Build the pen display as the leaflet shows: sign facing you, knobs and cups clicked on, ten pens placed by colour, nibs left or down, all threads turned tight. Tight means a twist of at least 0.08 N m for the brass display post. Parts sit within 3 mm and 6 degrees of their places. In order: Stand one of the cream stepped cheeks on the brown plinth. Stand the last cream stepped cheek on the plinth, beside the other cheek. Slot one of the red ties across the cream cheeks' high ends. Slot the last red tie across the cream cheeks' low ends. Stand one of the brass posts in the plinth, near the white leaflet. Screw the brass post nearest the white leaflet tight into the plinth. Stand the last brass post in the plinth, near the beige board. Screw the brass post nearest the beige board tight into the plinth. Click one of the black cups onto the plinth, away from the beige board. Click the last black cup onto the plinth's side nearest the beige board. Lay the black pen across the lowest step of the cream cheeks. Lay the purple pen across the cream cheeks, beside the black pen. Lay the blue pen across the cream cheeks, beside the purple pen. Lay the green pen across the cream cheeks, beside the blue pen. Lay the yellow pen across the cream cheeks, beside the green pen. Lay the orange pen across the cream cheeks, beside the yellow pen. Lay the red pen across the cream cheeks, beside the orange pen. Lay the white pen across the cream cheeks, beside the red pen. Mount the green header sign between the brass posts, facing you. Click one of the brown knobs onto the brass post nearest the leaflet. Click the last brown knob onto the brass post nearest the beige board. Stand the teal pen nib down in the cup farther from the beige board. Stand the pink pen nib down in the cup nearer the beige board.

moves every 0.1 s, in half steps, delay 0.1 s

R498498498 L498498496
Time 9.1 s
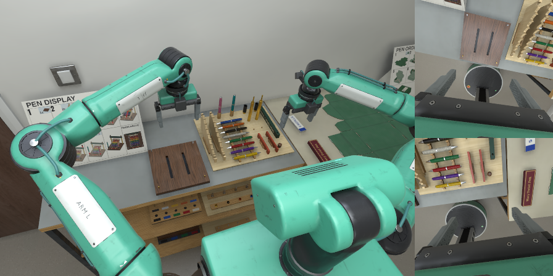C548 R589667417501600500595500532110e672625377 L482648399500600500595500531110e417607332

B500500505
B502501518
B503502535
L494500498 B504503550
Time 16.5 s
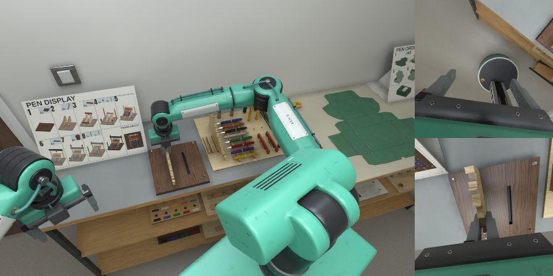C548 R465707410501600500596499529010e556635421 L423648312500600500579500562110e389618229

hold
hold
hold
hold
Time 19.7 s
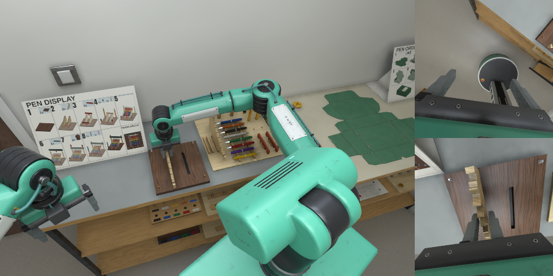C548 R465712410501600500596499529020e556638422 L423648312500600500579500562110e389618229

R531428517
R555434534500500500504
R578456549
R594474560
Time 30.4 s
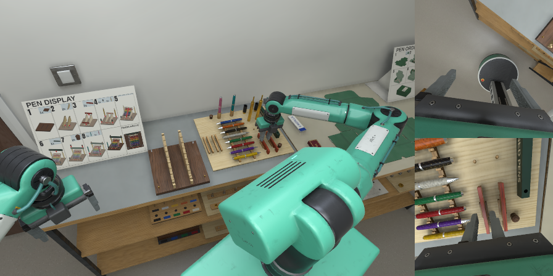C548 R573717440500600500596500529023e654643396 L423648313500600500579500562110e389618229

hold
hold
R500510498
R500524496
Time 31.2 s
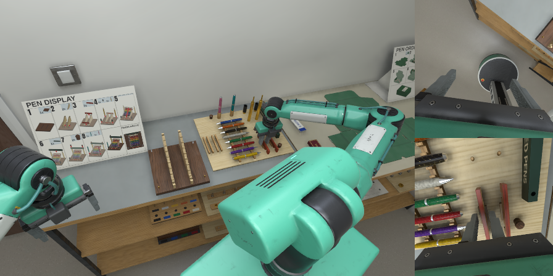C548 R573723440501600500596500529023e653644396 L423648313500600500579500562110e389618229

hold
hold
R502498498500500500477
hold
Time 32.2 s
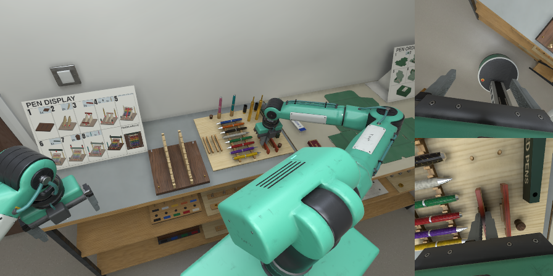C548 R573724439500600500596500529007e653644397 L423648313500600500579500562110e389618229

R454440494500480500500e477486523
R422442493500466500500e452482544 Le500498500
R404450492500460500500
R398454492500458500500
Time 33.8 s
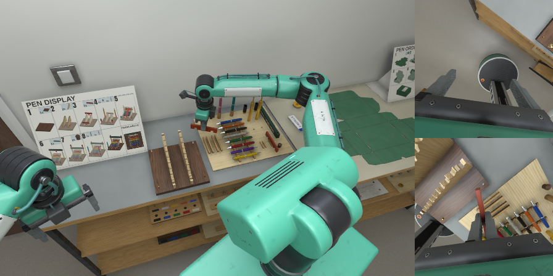C548 R503695434501600500523500597007e593631424 L423648313500600500579500562110e389617229

R400486492500458500500
R402492492500458502500e400498494
R414500491502462502500
R430508495502470502500
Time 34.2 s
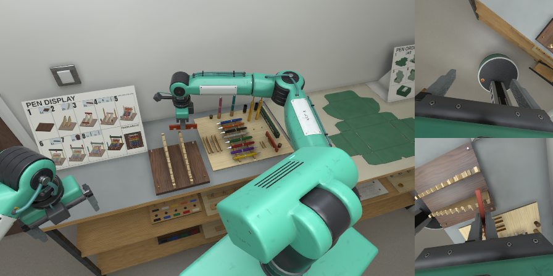C548 R478692432501600500487501599007e571630424 L423648313500600500579500562110e389617229

R458520496500482502500
R484524499500492502500
R500518500
hold
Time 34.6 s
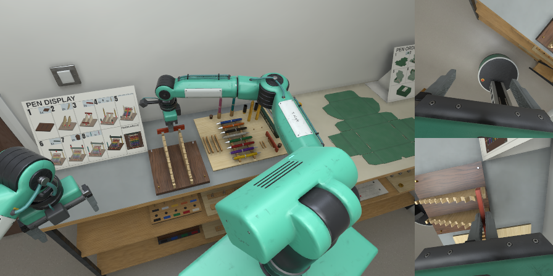C548 R468695431500600500472500596007e561633422 L423648312500600500579500562110e389617229

hold
hold
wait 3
R504498500
hold
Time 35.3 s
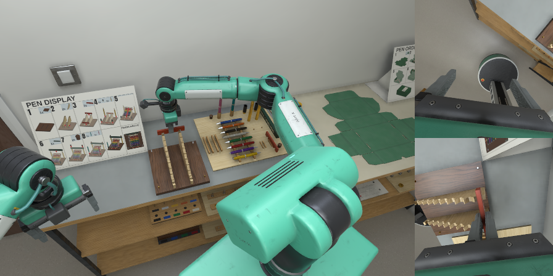C548 R468696431500600500472500596007e561633423 L423648312500600500579500562110e389617229

hold
R502498500
hold
R502498498
R502500496
R502500496
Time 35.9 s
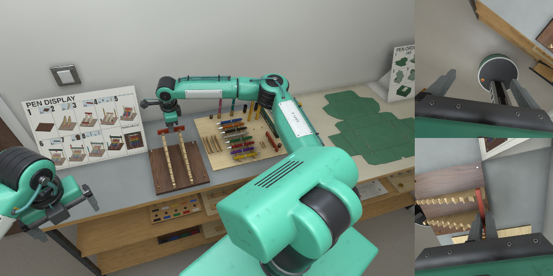C548 R468696431500600500472500596007e561633423 L423648312500600500579500562110e389617229

R502502498
R502504498
R502506498
R502508498
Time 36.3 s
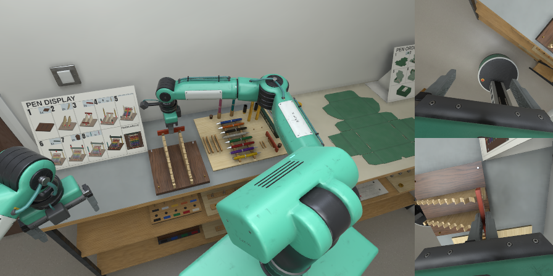C548 R468697431500600500472500596007e561634423 L423648312500600500579500562110e389617229

R502510500
R502510500
R502508500
R504508498
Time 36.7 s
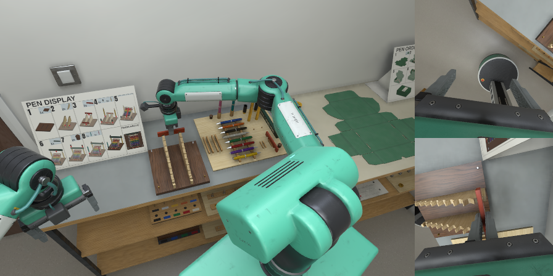C548 R468699431500600500472500596007e561635423 L423648312500600500579500562110e389617229

R504508498
R502510500
R502508500
R502508500
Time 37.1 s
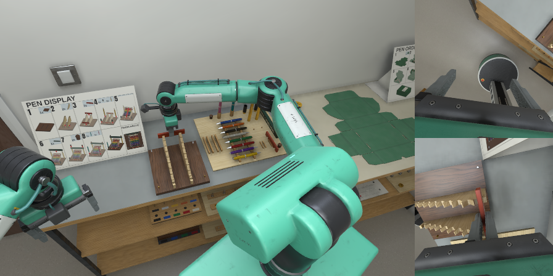C548 R468701431500600500472500596007e561636423 L423648312500600500579500562110e389617229

R502508500
R502508498
hold
R502498500
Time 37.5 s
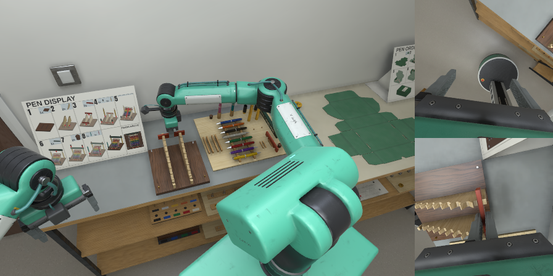C548 R468703431500600500472500596007e561637423 L423648312500600500579500562110e389617229

hold
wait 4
R502498498500500500510
hold
hold
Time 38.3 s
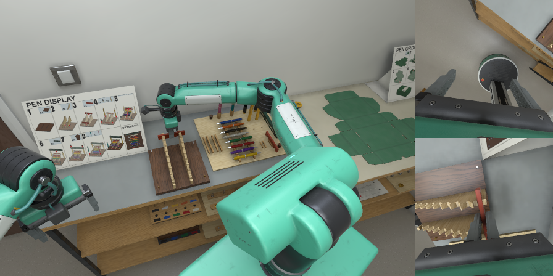C548 R468703431500600500472500596010e561637423 L423648312500600500579500562110e389617229

R504482500
R504458500
R528450503500510500500
R564458504500524500505
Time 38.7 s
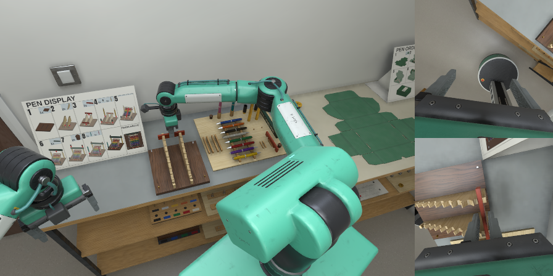C548 R468700431500600500472500596017e561636423 L423648312500600500579500562110e389617229

R594476508500534500500
R606490510500538500500e592494509
R608500510500540500500e598492502
R604504508498540500500
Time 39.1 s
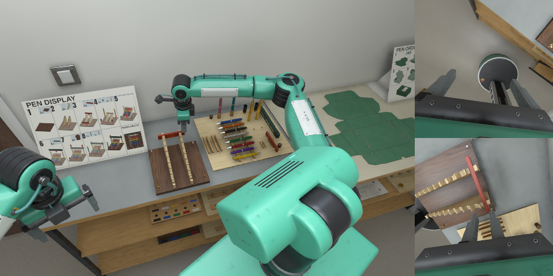C548 R485694433500600501493499600022e578633425 L423648312500600500579500562110e389617229

R604506508498540500500
R604506508500540500500
R606510508500540498500
R606512508498540498500
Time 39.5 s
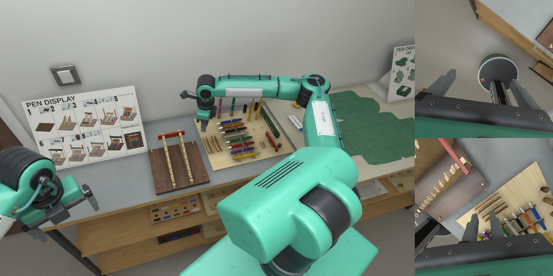C548 R506695435500600501522499597022e599634423 L423648312500600500579500562110e389617229

R604514508498540500500e589508475
R604514508500540500500e593508468
R604514508500540500500e587510465
R604518508500540500500e585516461
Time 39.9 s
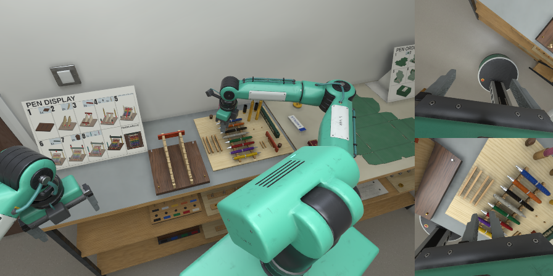C548 R528698437500600500550500587022e619636418 L423648313500600500579500562110e389617229

R602518508500540500500e580512457
R604520508500540498500
R604520508500540498500
R604522508500540500500
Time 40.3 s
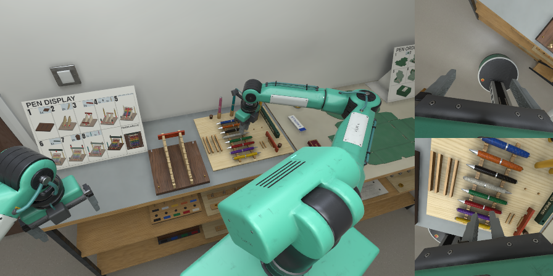C548 R547702439500600500570500571022e638639409 L423648313500600500579500562110e389617229

R604526508500538500500
R604530508500538500500
R592532507500536500500
R580534505500532500500
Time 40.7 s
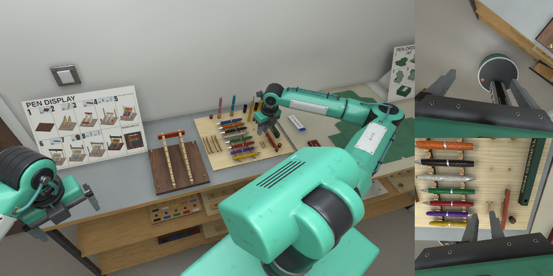C548 R572708442500600500589500545022e653642396 L423648313500600500579500562110e389617229

R556534504500522498500
R532532501500512498500
R510522500
hold
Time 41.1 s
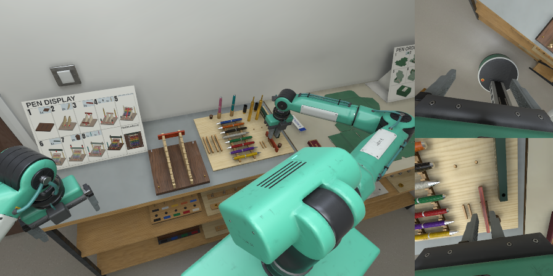C548 R583715443500600500595500530022e659644390 L423648313500600500579500562110e389617229

R500500498
hold
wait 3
R498498496
hold
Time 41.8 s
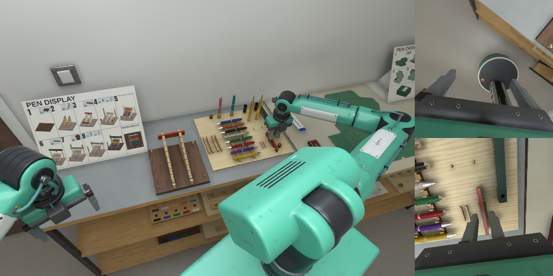C548 R584717443501600500596499529022e659644390 L423648313500600500579500562110e389617229

hold
hold
R500510498
R500524496
R500530496500502500500
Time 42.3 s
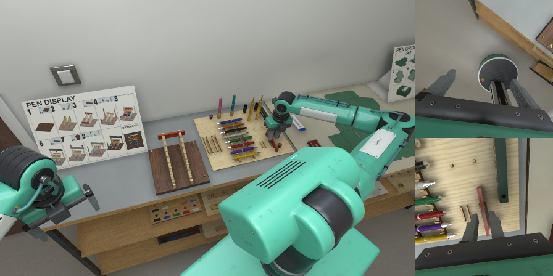C548 R584718443501600500596499529022e658644390 L423648313500600500579500562110e389617229

R500524498
R500516498
R500508498
hold
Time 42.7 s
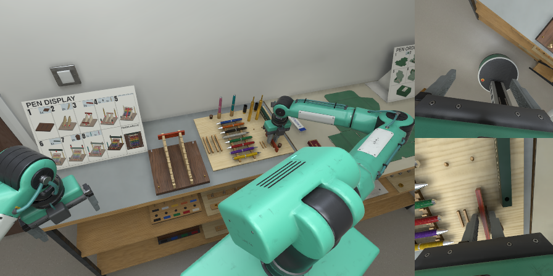C548 R584724443501600500596499528022e658644391 L423648313500600500579500562110e389617229

hold
R500498498500500500478
hold
hold
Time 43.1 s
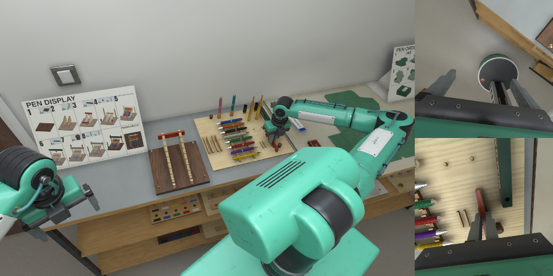C548 R584724443501600500596500529008e658644391 L423648313500600500579500562110e389617229

hold
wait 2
R496474494500498500500
R486452489500494500500
R455444474500482500500
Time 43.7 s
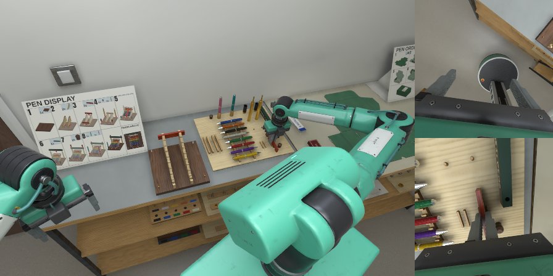C548 R584723443501600500596499529007e658644391 L423648313500600500579500562110e389617229

R428454459500468500500
R414466451500462500500
R412474447500462500500e458492544
R410478445500460500500e448486548 Le500498500
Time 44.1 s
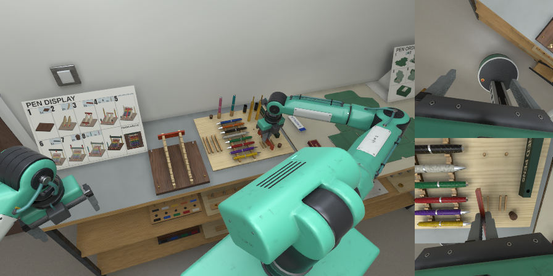C548 R571713435501600500588499547007e654643395 L423648313500600500579500562110e389617229

R410480447500460500500
R410482447500460500500
R410484445500460500500
R412486447500462500500
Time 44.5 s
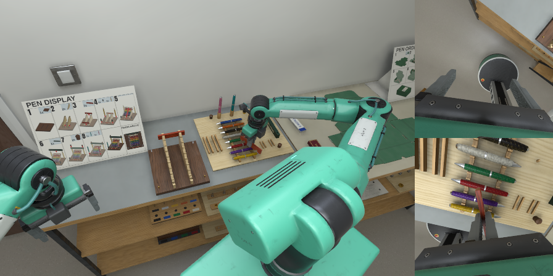C548 R552709424501600500571499570007e642641406 L423648313500600500579500562110e389617229

R412488447498462502500e420486547
R412490447498460502500
R410490447500460500500
R410490447500460500500
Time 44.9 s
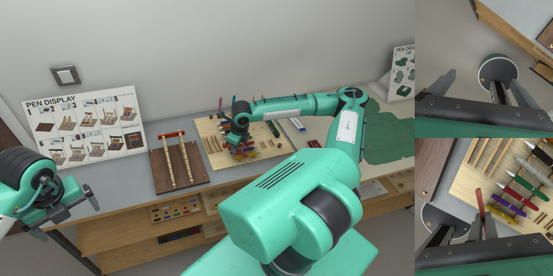C548 R534707413501600500548500588007e626638415 L423648313500600500579500562110e390617229

R412492447500462502500
R412494447500462502500e395488528
R412496447500462500500
R410498447500460500500
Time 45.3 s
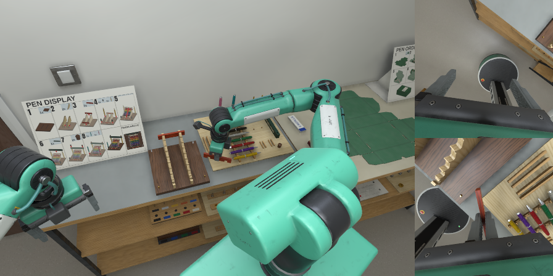C548 R515706402501600500522500598007e604637423 L423648313500600500579500562110e389617229

R412502447500460502500
R412502447500460502500
R414506449500462502500e394500498
R424514455500466500500
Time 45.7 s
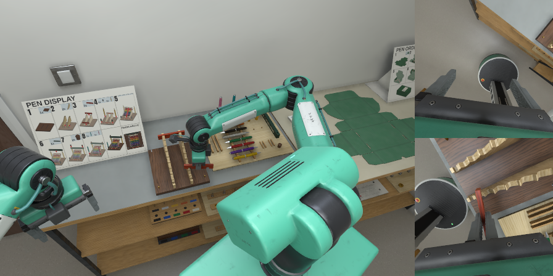C548 R496706391501600500492500600007e581636425 L423648312500600500579500562110e389617229

R439522462500472500500
R465528477500482502500
R488528492
R500518500
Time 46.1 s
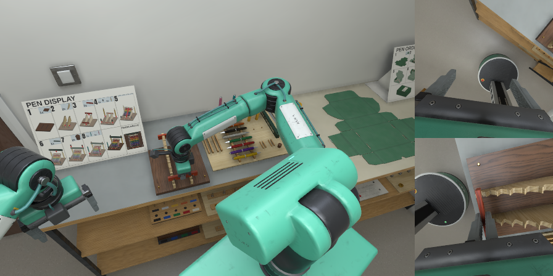C548 R482711384501600500472500596007e565638424 L423648312500600500579500562110e390617229

R502506498
R502500498500500500500
hold
hold
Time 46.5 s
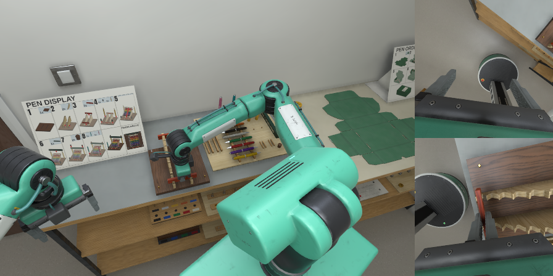C548 R482714383500600500472500596007e564640424 L423648312500600500579500562110e390617229

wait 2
R502502500
R502504498
R502506498
R502508500
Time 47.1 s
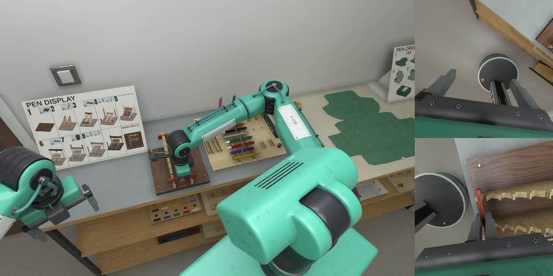C548 R482714383500600500472500596007e564640423 L423648312500600500579500562110e389617229

R504508500
R504508500
R502510500
R502510500
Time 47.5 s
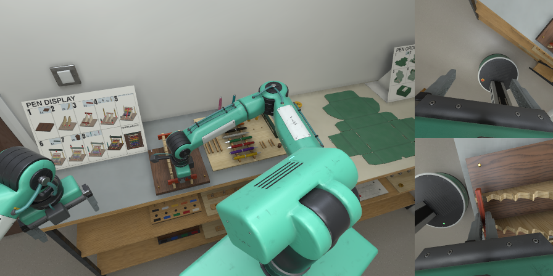C548 R482716383500600500472500596007e564641424 L423648312500600500579500562110e389617229

R502508500
R502508500
R502498500
hold
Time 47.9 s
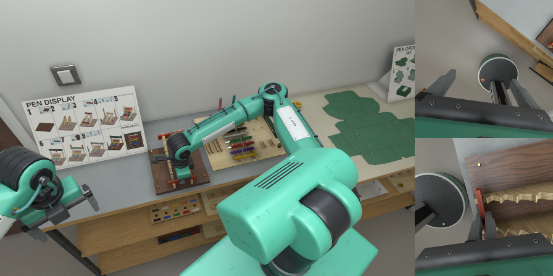C548 R482718383500600500472500596007e564642423 L423648312500600500579500562110e389617229

hold
hold
hold
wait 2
R502500498
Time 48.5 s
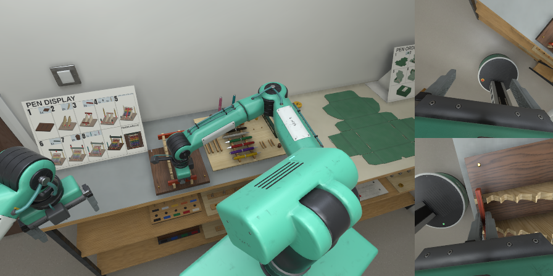C548 R482718383500600500472500596007e564642423 L423648312500600500579500562110e390617229

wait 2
R504500498
hold
R502502500
R502506500
R502508500
R502508500
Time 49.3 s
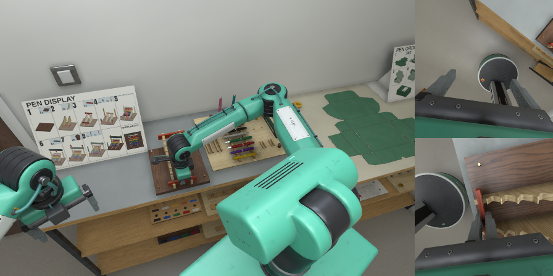C548 R482719383500600500472500596007e564643423 L423648312500600500579500562110e389617229

R502510500
hold
hold
hold
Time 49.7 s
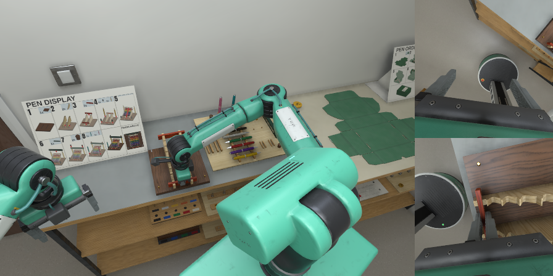C548 R482721383500600500472500596007e564644423 L423648312500600500579500562110e389617229

hold
hold
R504500500
hold
hold
hold
R502500500500500500510
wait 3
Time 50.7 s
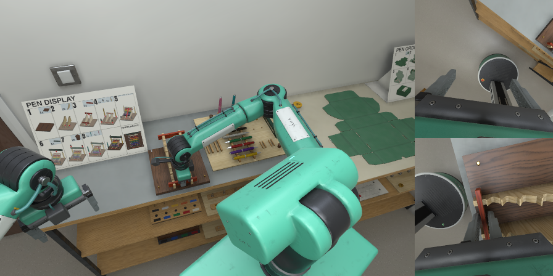C548 R482721384501600500472500596017e564644423 L423648312500600500579500562110e389617229

R502490500
R504468500
R510446508
R531436533
R552436560500500500513e574462507
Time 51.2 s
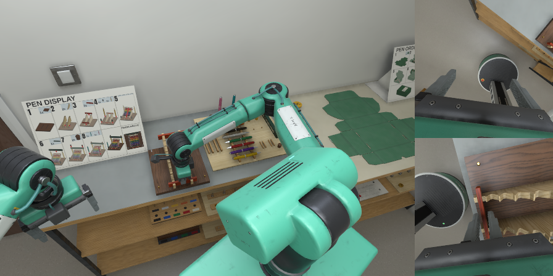C548 R483715384500600500472500596017e565642424 L423648312500600500579500562110e390617229

R567444576
R571452581
R571460581
R571462581
